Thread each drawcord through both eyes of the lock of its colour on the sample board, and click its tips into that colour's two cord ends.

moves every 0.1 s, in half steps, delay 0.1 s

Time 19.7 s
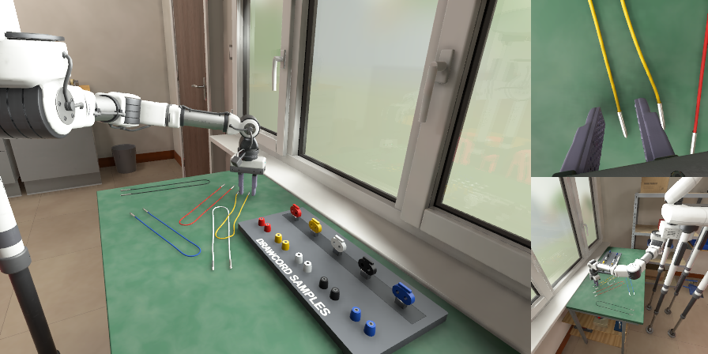C522 R486617490500600500401500514024e400544467

R500512500e502502499
R500506500e500498500
hold
hold
R500504500
R500500500500500500486
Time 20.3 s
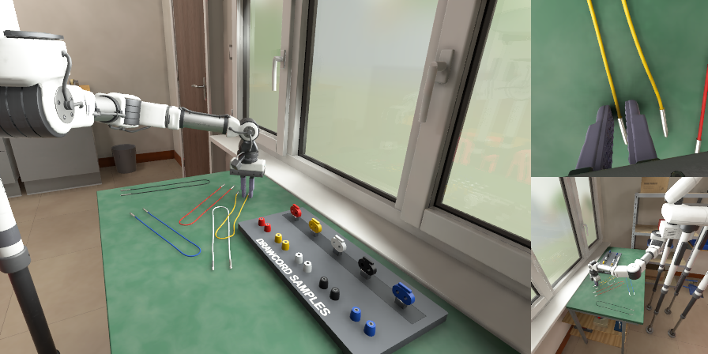C522 R486619490500600500401500514013e400545467

hold
hold
hold
hold
hold
R501496502
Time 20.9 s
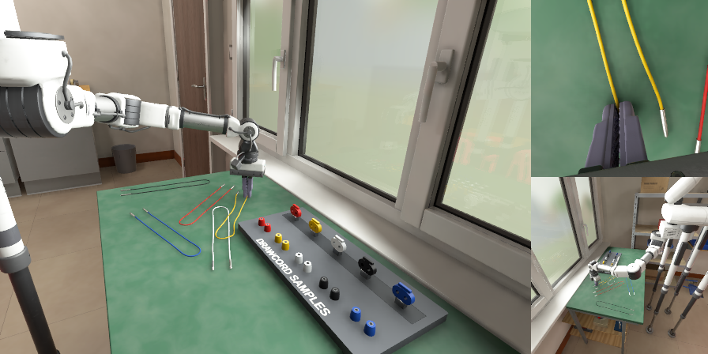C522 R486619490500600500401500514003e400545467

R501472504
R500448507
R499458506
R501484502
hold
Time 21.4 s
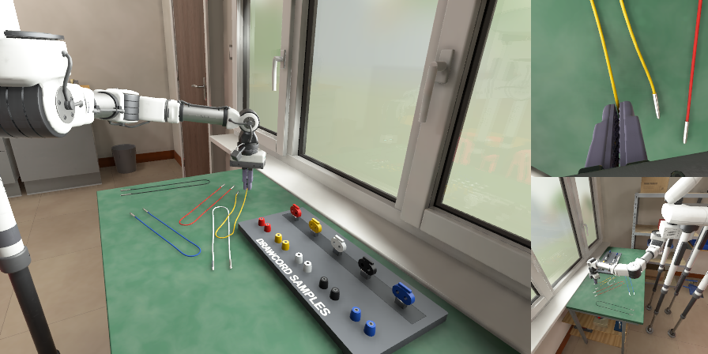C522 R486611491500600500401500514003e399542468

hold
hold
hold
R533496495500478500500
R567490488500454500500e563494501
R597486483501436502500e594490496
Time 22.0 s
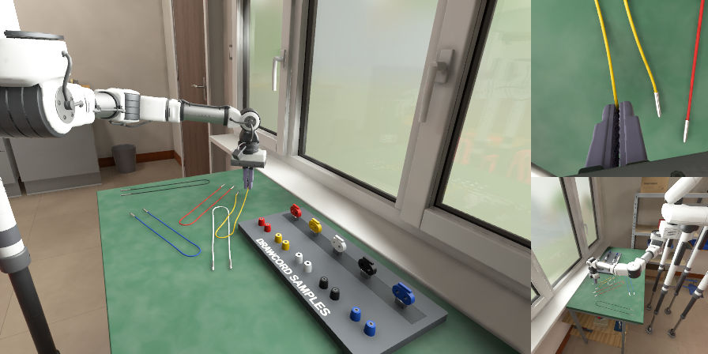C522 R491610490500600500400500503003e406541468

R609484482501426502500
R616482479502422499500
R616484479502422499500
R612484472502420499500e612494465
R604486461503420501500e603490459
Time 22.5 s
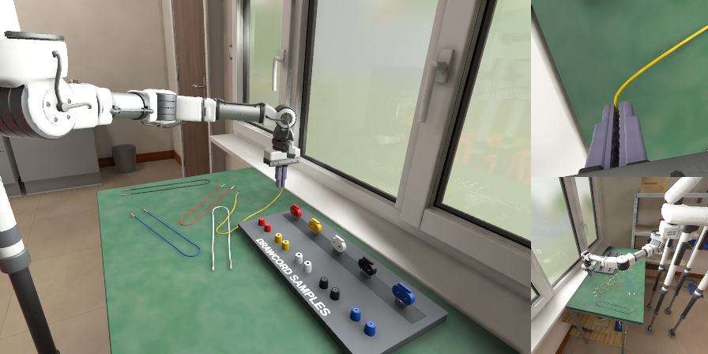C522 R517606486500600500416499446003e430541464

R593488444503422501500e588490459
R581494428502422499500e573496462
R570498414502420499500e554502466
R562500402502420499500e548502467
R556502394502420499500
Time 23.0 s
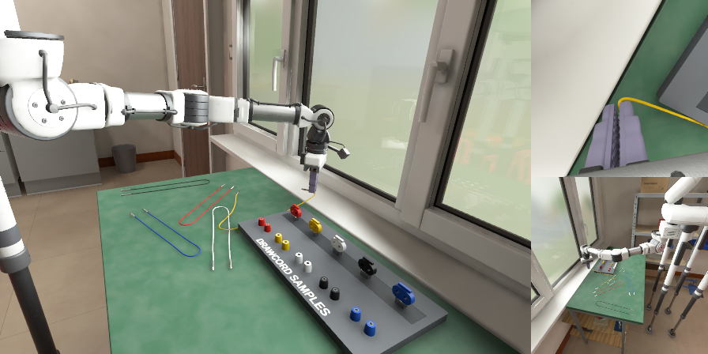C522 R540604470499600500473500404003e452539454

R549504394502422499500
R532510401499432498500
R515514412499444498500e513512487
R492514428500458500500e496510501
R474512440500472500500e482512512
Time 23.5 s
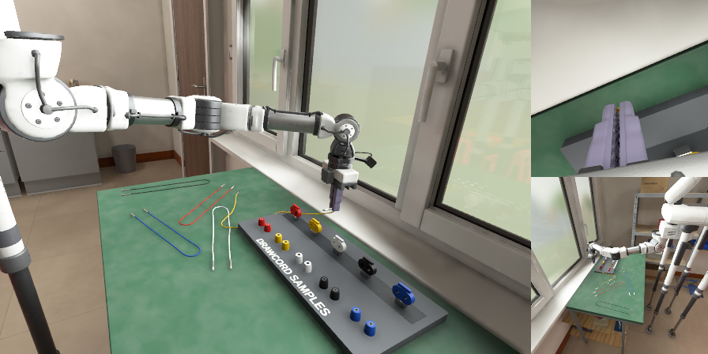C522 R551606444500600500536500407003e461542447

R466510458498484501500e475512517
R468506474e477508516
R481504486498498501500e485502510
R492502496e493500504
R499500498500500500500
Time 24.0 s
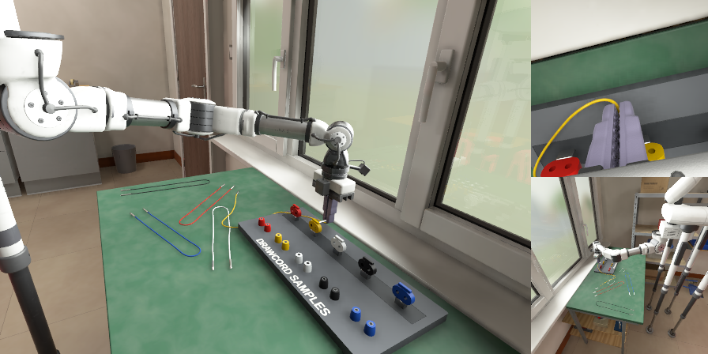C522 R544608434500600500549500413003e456544450

hold
hold
R498500497
R496498493
R493498493
R493498493
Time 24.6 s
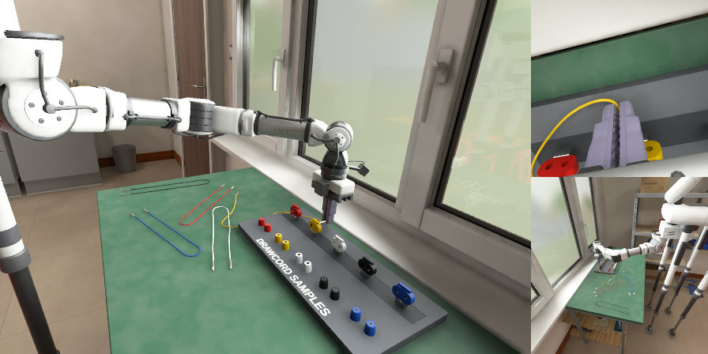C522 R544608432500600500549500413003e455544450

R490500492
R486500490
R482500491
R479500487
R479500487
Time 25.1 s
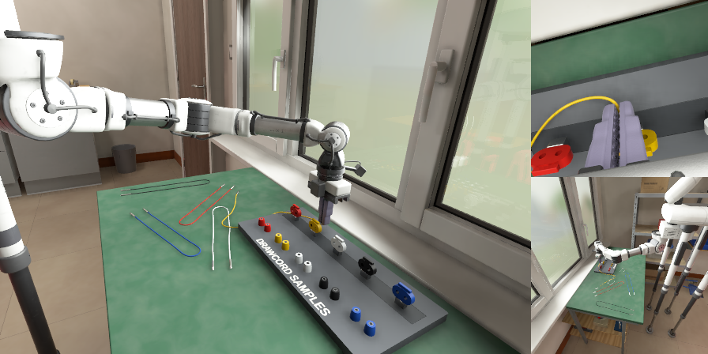C522 R541608430500600500549500413003e453545452

R480500489
R487500492
hold
hold
hold
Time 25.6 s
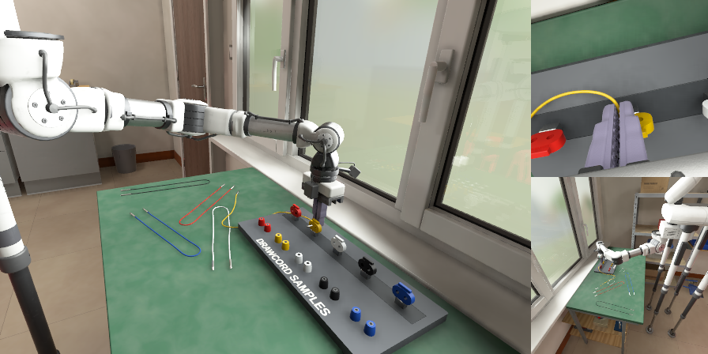C522 R537608428500600500549500413003e450545453

R501500502500500500511
hold
R500500500
hold
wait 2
R501488502
